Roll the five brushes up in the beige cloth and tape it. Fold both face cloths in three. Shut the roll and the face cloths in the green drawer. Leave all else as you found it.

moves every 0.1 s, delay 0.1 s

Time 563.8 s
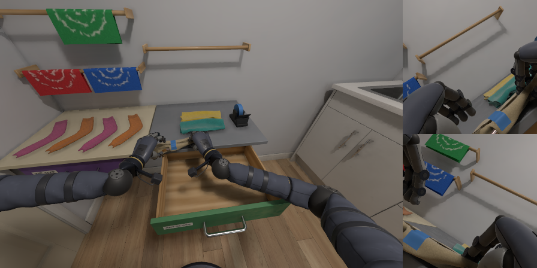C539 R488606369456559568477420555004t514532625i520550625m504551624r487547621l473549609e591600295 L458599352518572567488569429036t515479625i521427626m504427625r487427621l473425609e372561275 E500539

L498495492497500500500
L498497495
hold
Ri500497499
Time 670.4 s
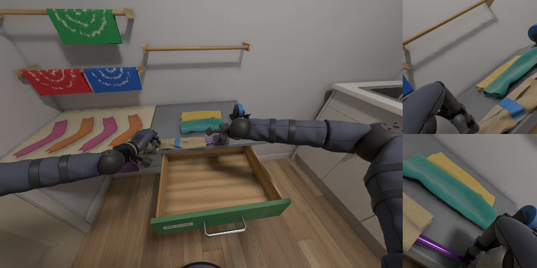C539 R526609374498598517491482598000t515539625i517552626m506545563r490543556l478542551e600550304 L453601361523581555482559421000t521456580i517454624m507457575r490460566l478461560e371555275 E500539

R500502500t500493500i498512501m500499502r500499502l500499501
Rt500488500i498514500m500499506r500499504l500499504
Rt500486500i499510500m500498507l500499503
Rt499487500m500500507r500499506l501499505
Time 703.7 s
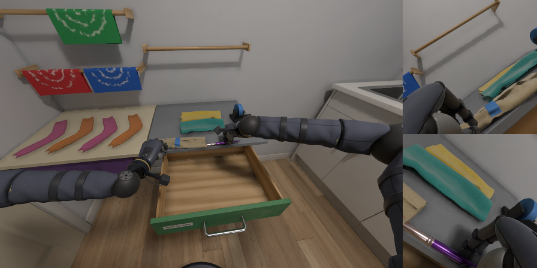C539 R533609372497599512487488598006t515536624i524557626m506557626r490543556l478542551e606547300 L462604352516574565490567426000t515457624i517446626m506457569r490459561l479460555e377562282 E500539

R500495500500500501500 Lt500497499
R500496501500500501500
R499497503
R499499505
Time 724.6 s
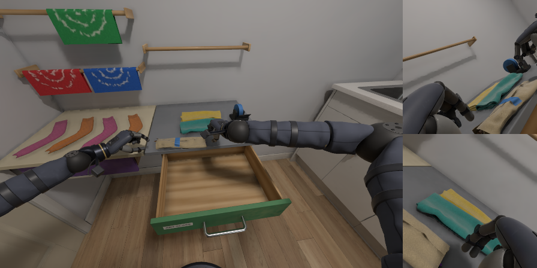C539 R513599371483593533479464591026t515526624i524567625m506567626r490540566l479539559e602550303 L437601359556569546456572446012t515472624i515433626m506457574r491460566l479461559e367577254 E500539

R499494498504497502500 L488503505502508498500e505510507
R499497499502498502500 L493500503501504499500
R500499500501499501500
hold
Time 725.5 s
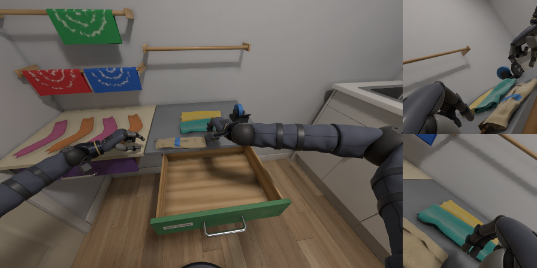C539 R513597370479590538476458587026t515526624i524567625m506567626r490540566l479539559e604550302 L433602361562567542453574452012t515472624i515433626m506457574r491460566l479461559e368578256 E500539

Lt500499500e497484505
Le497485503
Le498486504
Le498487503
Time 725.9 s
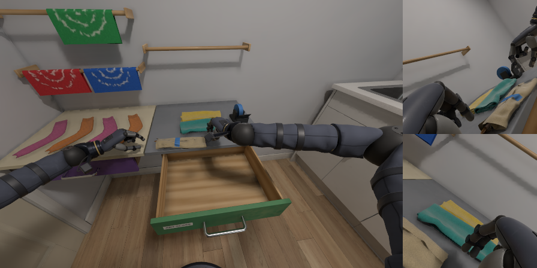C539 R513597370479590538476458587026t515526624i524567625m506567626r490540566l479539559e604550302 L432601361562567542453574452011t515471624i515433626m506457574r491460566l479461559e366572258 E500539

Le499487505
Le499487504
Le500489505
Le500490505
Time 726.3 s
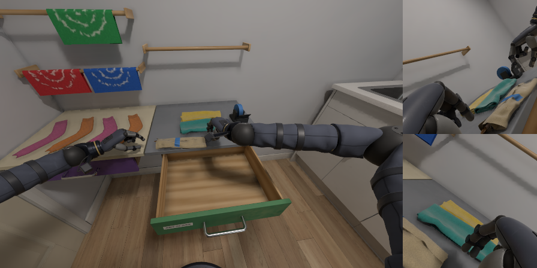C539 R513597370479590538476458587026t515526624i524567625m506567626r490540566l479539559e604551302 L432602361562567542453574452011t515471624i515433626m506457574r491460566l479461559e366566260 E500539

Le500489505
Le500488505
Le500488504
Le501489506
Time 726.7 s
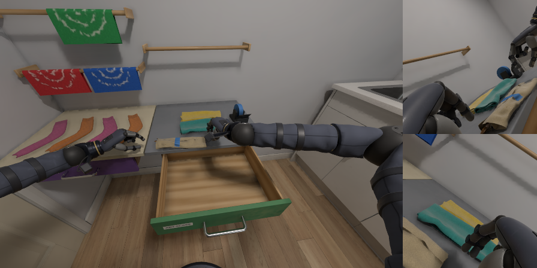C539 R513597370479590538476458587026t515526624i524567625m506567626r490540566l479539559e604550302 L432601361561567542453574452011t515471624i515433626m506457574r491460566l479461559e366561261 E500539

L501500500e501488506
Le501487507
Le501488507
Re499500500 Le502487506
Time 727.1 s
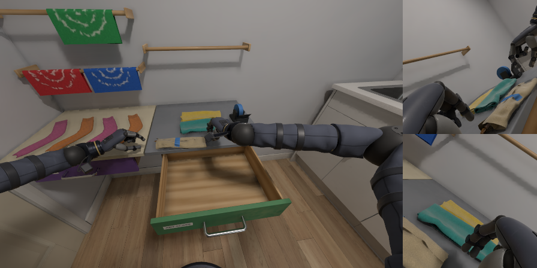C539 R513597370479590538476458587026t515526624i524567625m506567626r490540566l479539559e604550302 L433601361562566542453574452011t515471624i515433626m506457574r491460566l479461559e366556264 E500539

Re500501500 Le503486507
Li500501500e503486505
L503499500498497502500t500501500i500499500
L506499500495494504500t500499500i500502500
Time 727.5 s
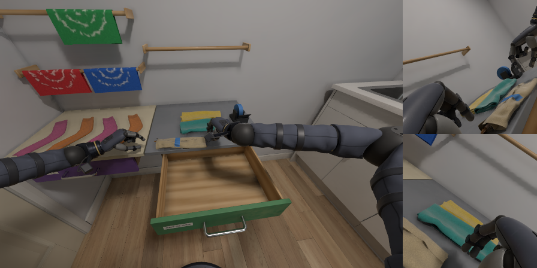C539 R513597370479590538476458588026t515526624i524567625m506567626r490540566l479539559e604551302 L433601361560568543453573450011t515471624i515433626m506457574r491460566l479461559e367550265 E500539

L508498500493492506500t501494499i501506498m500500498r499499498l500499498e496502491
L509498501492490507500t501490498i501511497m500500497r500500497l501500497e496502490
L510498501492488507500t500502501i500497501m500500501r500500501l500500501e498497494
L511498501492488507500l500500502
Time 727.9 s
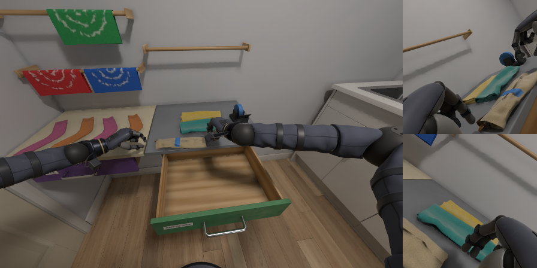C539 R513597370479590538476458588026t515526624i524567625m506567626r490540566l479539559e604551302 L436601361547578542455562436002t516465623i516440624m507457572r490460564l479461558e366550263 E500539

L510498501492488507500i499493502l500500502
L510498501492489507500
L510500500491489507500
L511500501491489506500
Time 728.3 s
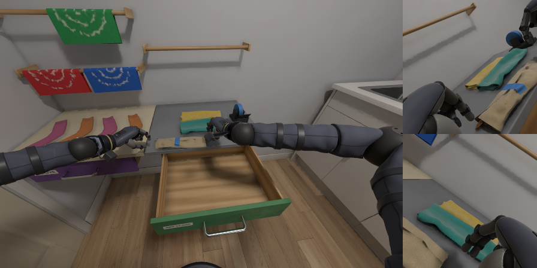C539 R513596370479590538476458587026t515526624i524567625m506567626r490540566l479539559e604551302 L440601361532587538461549422011t515471625i515433626m506457575r490460566l479461560e367549265 E500539

L511502502490489505500
L511502502490489505500
L511502503490488505500
L511503502490488505500
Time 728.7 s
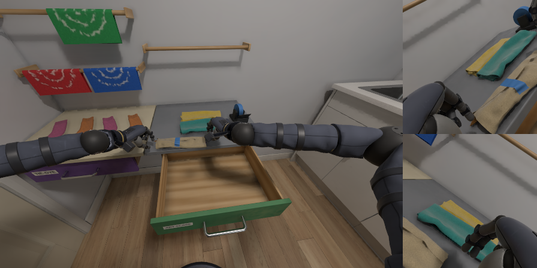C539 R513596370479590538476458587026t515526624i524567625m506567626r490540566l479539559e604551302 L444602362519594529473533410012t515472625i515433626m506457575r490460566l479461560e371546273 E500539

L511503503490489505500
L511503503490489504500
L510503502491490504500
L508504501493491504500
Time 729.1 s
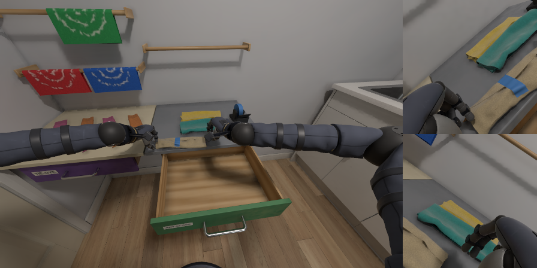C539 R513597370479590538476458587026t515526624i524567625m506567626r490540566l479539559e604551302 L448604362509598517487518403012t515472625i515433626m506457575r490460566l479461560e378542282 E500539

L505505501495494503500
L502506501
L500507500
L499507500i500501500
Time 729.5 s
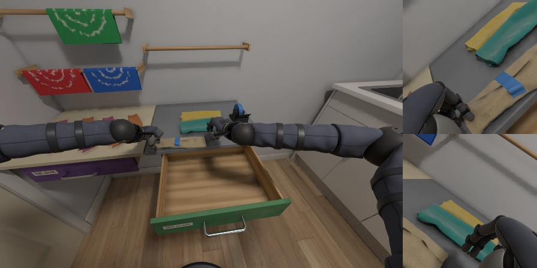C539 R513597370479590538476458587026t515526624i524567625m506567626r490540566l479539559e604551302 L450606363506599513492514401012t515472625i515433626m506457575r490460566l479461560e381542286 E500539

L500507500
L500506500
L500505500
L500504500i500501499
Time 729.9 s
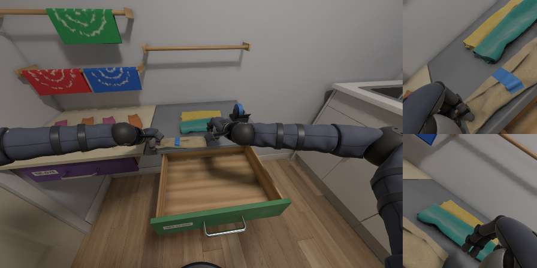C539 R513597370479590538476458587026t515526624i524567625m506567626r490540566l479539559e604551302 L450609363506599513491514401011t515472625i515434626m506457575r490460566l479461560e381543287 E500539

hold
Li500501499
hold
hold
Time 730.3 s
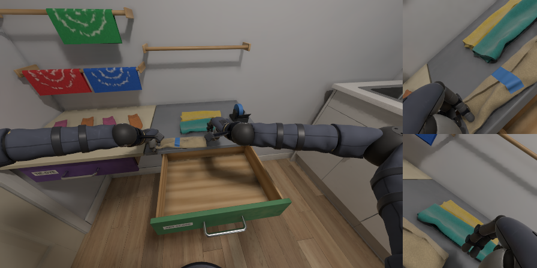C539 R513597370479590538476458587026t515526624i524567625m506567626r490540566l479539559e604551302 L450610363506599513492514401011t515472625i515435625m506457575r490460566l479461560e381543287 E500539

L500500500t500497500
L500500501t500495500i500503501
L500500502t500495500
L500500502t500494500i500504501
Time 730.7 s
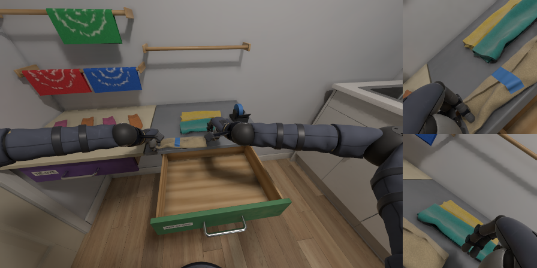C539 R513596370479590538476458587026t515526624i524567625m506567626r490540566l479539559e604551302 L450609363506599513491514401007t515469625i515437626m506457575r490460566l479461560e381543287 E500539

L499500502t500499500i500506500
Lt500499499i501507499
L499501503i501508500
Li501506500
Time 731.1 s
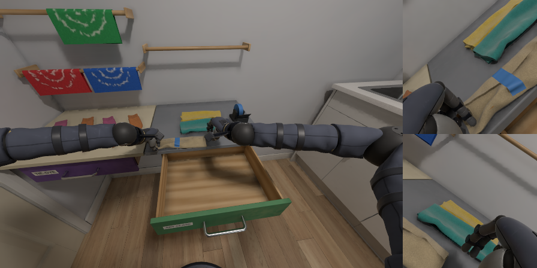C539 R513596370479590538476458587026t515526624i524567625m506567626r490540566l479539559e604551302 L449609364506599513492514401006t516472625i516444626m506457575r490460566l479461560e381543287 E500539

L500501502i501506499
L500502502i501505498
L500502502t500494498i501506498m500500499r500500499
L500501501t501490497i501508497m500500497r500500497l500500498
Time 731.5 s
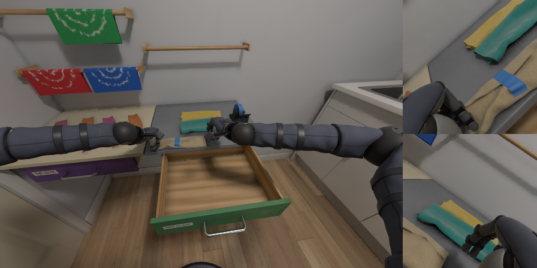C539 R513597370479590538476458587026t515526624i524567625m506567626r490540566l479539559e604551302 L449609365506599513492514401000t515468624i517451624m506457574r490460566l479461560e381543287 E500539

Lt501489497i501508497l501500497
Lt501490498i502508497m500500497r500500497
Lm500500497r500500497l501499497
Lm500500497r500500497
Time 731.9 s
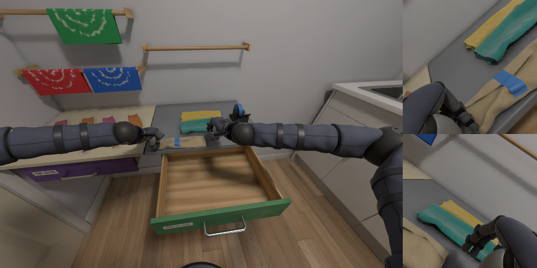C539 R513596370479590538476458587026t515526624i524567625m506567626r490540566l479539559e604551302 L449609365506599513492514401000t515465624i519452625m506457570r490460562l479461556e381543288 E500539

Lt501491497i501510496m500500497r500500497l500500498
R500500500 Li500510496m500500497r500500497l500500498
Lt501491497m500500497l500500498
Lt501489497i500511495m500500497r500499498l500499498
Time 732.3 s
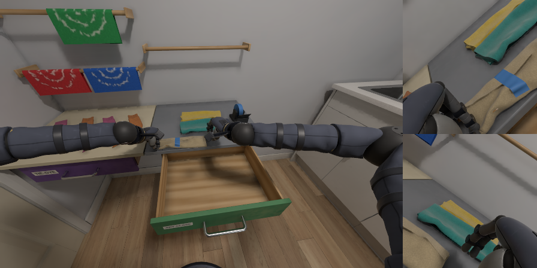C539 R513596370479590538476458587026t515526624i524567625m506567626r490540566l479539559e604551302 L449609365506599513492514401000t514464624i518453624m507457567r491460559l479460553e381543287 E500539

Lm500500497l500499498
Lm500499498r499499498
Lm500499498r499499499l500499499
Lt502489497m500499499
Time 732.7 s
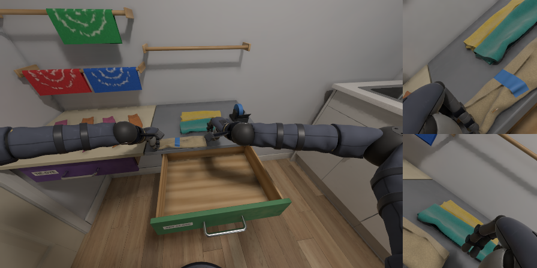C539 R513596370479590538476458587026t515526624i524567625m506567626r490540566l479539559e604551302 L449609365506599513492514401000t514464624i517453624m507456563r490459557l479459551e381543288 E500539

Lr500498499
hold
hold
hold
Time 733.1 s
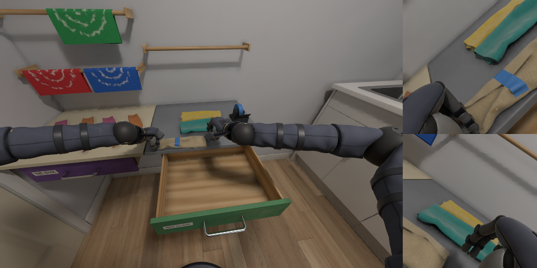C539 R513596370479590538476458587026t515526624i524567625m506567626r490540566l479539559e604551302 L449609365506599513491514401000t514464624i517453624m507455563r490457556l478458551e381543288 E500539

hold
L500498501
L500495501
L501492501t502491497i502509496
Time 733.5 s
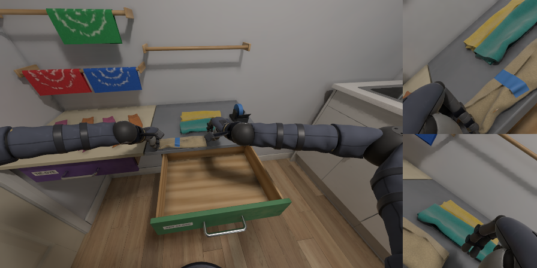C539 R513597370479590538476458587026t515526624i524567625m506567626r490540566l479539559e604551302 L449608365506599513491514401000t514463624i517453624m507455563r490457556l478458551e381543287 E500539

L501490501t502494499i501506498
L501489501t501496499i500505498m500500502r500500501l500500501
L501490501i500505498r500501502l500501502
L501491500t502494499i501506498m500500503r500501502
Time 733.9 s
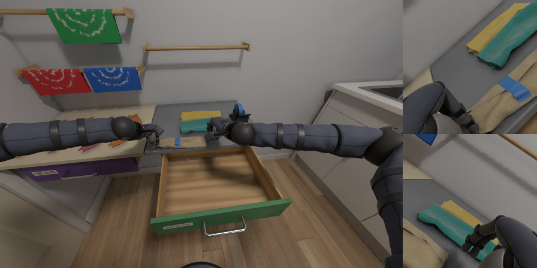C539 R513596370479590538476458587026t515526624i524567625m506567626r490540566l479539559e604551302 L450604365506599513492514401000t514464624i518455623m506455564r490458557l478459552e381541287 E500539

L501491501r500501502
L501491501t502492498i501505498r500500501
L501493501t502490497i501507497m500500499r500499499
Li501504498m500500498l501499499
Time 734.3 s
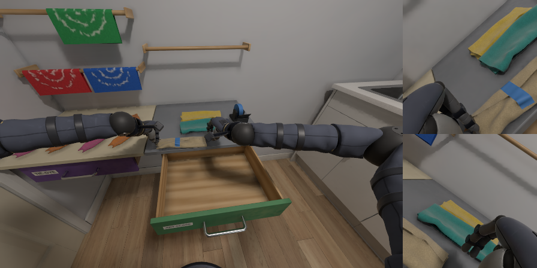C539 R513596370479590538476458587026t515526624i524567625m506567626r490540566l479539559e604551302 L450600366506599513492514401000t514464625i517454624m506455566r490458558l478459553e382540287 E500539

Lt502489497i501506498
L500500500t503488496i502508497m500500498r499500499l500499499
L500499499502500500500t502494498i500503499m500499498r499499498l500499498
L500499498504500499500t502497499i500501500m500500501r500500499l500501500
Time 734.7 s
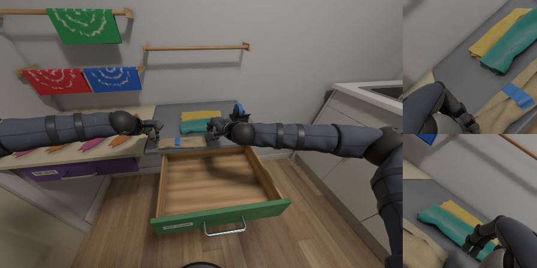C539 R513597370479590538476458587026t515526624i524567625m506567626r490540566l479539559e604551302 L450600366506599514491515401000t514462624i518453624m507455563r490457557l478458552e381540287 E500539

L499499496507501499500m500501503r500501502l501501502
L499498495510501499500m500501504r500501503
L499497494513501498500r500501503l501501502
L499497493514502497500
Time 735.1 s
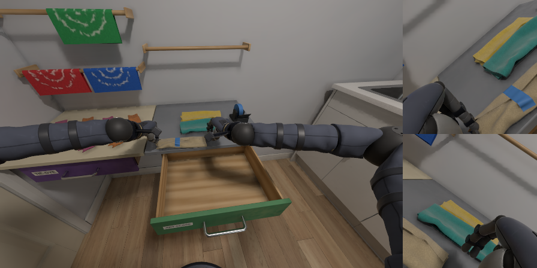C539 R513596370479590538476458587026t515526624i524567625m506567626r490540566l479539559e604551302 L450599364508596528491529405000t514463624i518451625m506456567r490458559l479459554e378544283 E500539

L499496493514502497500m500500501
L500497494514501498500t501497499l500500501
L500498495511501499500
L500498497507501499500
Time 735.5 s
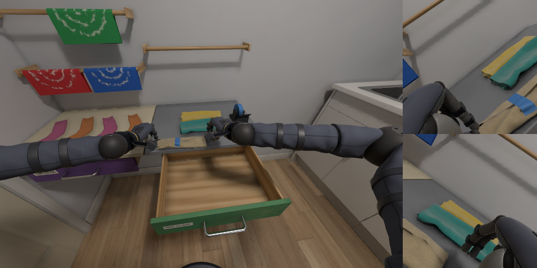C539 R513596370479590538476458587026t515526624i524567625m506567626r490540566l479539559e604551302 L450597362512588546490547412000t514463624i518451625m506456568r490459560l479460555e374550278 E500539

L500499498504500499500
hold
hold
hold
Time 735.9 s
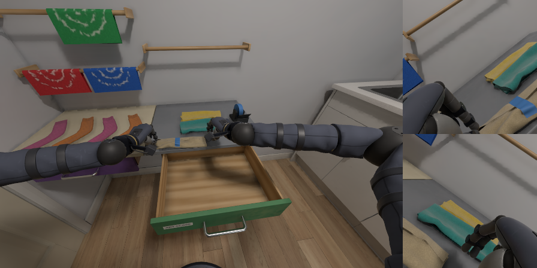C539 R513596370479590538476458587026t515526624i524567625m506567626r490540566l479539559e604551302 L450597362513586549490550414000t514463624i518451625m506456568r490459560l479460555e373551277 E500539

Lt501500500i500497501m500501502
Lt501512502i499482504m499503514r500504506l501501502
Lt500528503i499461503m498485542r500502530l503505517
Lt501539501i503455500m498452553r496469558l500491543
Lt501537497i505462495m499439538r496437552l494456549
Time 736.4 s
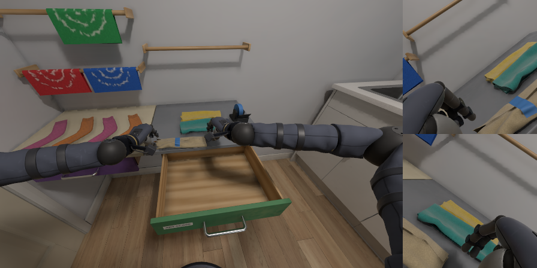C539 R513596370479590538476458587026t515526624i524567625m506567626r490540566l479539559e604551302 L450597362513586549490550414044t514489627i517417629m505442612r490459595l481465576e373551277 E500539

Lt501524496m499453514r497440527l491431526
Lm500481501r501467504l494451505
Li500494498m500493499r501487498l498476494
Lr501492499l500493497
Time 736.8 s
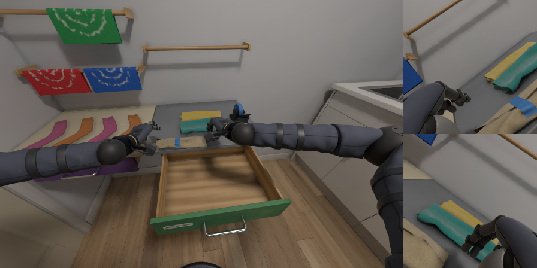C539 R513596370479590538476458587026t515526624i524567625m506567626r490540566l479539559e604551302 L450597362513586549490550414096t515512623i521399626m504396626r487399623l472400605e373551277 E500539

Lt500488502i500506500m500508500r500507499l500506503
L500501499501501500500t500484501i500510500m500512500r500511500l500508504
L500502498502501500500t500486501i500511500m500512500r500511499l500510504
L500503497504500499500t500490500i500510500m500512500r500511500l501511503
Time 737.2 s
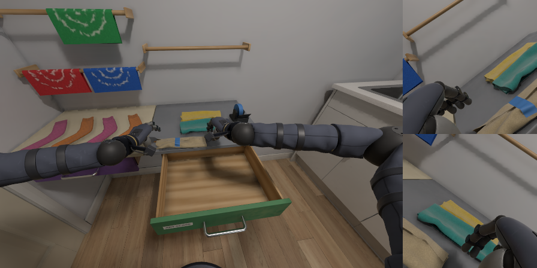C539 R513596370479590538476458587026t515526624i524567625m506567626r490540566l479539559e604551302 L450598362513586550489551415075t515497625i521408626m504406625r487407622l472406608e373552276 E500539

L500504496505500499500t500488500i500511500m500512500r500512500l500510502
L501505496505500499500t500488500i500510500m500512500r500512500l500513501
L501504496506501500500t500490500i500510500m500512500r500511500l500506500
L500504496506501500500t500500499i500501500m500501500r500505500l500503500e498504497
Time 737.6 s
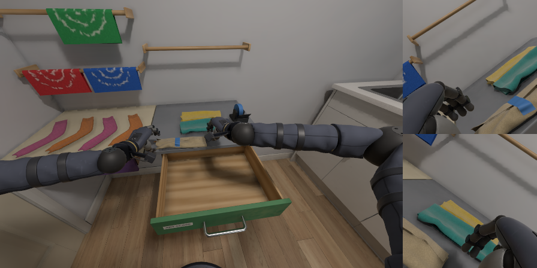C539 R513597370479590538476458587026t515526624i524567625m506567626r490540566l479539559e604551302 L450599360514581557490558419048t515484625i521421626m504421625r487421622l472421610e372555275 E500539

L500505496505500499500t500495499i500503499m500501499r500504500l500502500
L500504496505500499500t500497500i500504500m500503500
L500505497505501499500t500501500i500501500m500502500
L500505499504501499500t500497500i500502500m500502500
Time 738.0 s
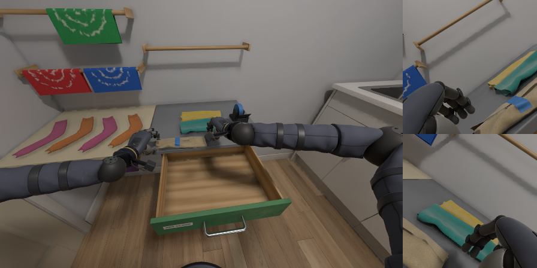C539 R513596370479590538476458587026t515526624i524567625m506567626r490540566l479539559e604551302 L450601359516576563490564424042t515482624i521424626m504424625r487425622l472423610e371558274 E500539

L500506500503500500500t500499500i500502500m500502500
L500506501503500500500t500496500i500503500m500501500
L500506502503500500500t500492499i500505499m500502500
L500506502503500500500t499500500i501500500m500501500
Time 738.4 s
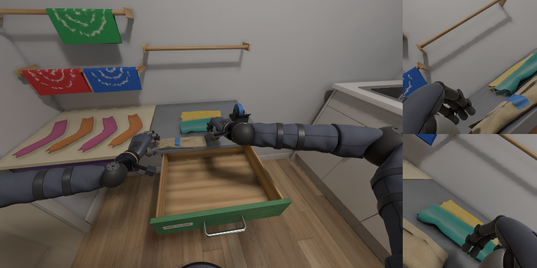C539 R513596370479590538476458587026t515526624i524567625m506567626r490540566l479539559e604551302 L450603359516574566490567427039t515479624i521426625m504425625r487425622l472423610e371560274 E500539

L500506501503500499500t500503500i500499500
L500505501503500499500
L499506501503500500500
L499506502503500500500
